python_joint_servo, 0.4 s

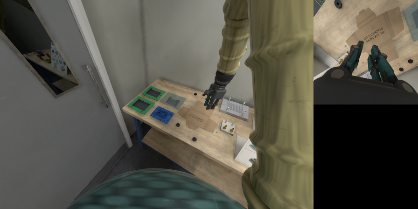R joints 146 -11 -21 117 35 -38 44, 642 -331 180, 1 0 -100, 100 9 1, 24. Torso joints 667. Base. Camera 132 2 669, 72 3 -70, 4 -100 0
arm.servo_j([2.547, -0.190, -0.373, 2.050, 0.609, -0.660, 0.762])
arm.gripper.move(0.024)
torso.move(0.667)
base.move(0.000, 0.000, 0.000)

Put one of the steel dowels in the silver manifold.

arm.servo_j([2.553, -0.193, -0.375, 2.049, 0.606, -0.667, 0.765])
torso.move(0.625)
base.move(0.000, 0.000, 0.001)
